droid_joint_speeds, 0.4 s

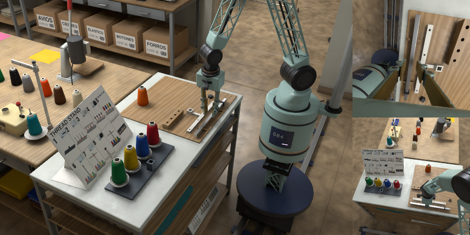R joints 47 21 139 -9 24 -38, 330 -351 76, -9 0 -100, -1 -100 0, 38. Torso joints 67. Camera 1784 256 1155, -71 -40 -58, -48 88 0

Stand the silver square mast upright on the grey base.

[0.00, 0.09, 0.03, -0.05, -0.12, 0.05, 0.78, 0.000]
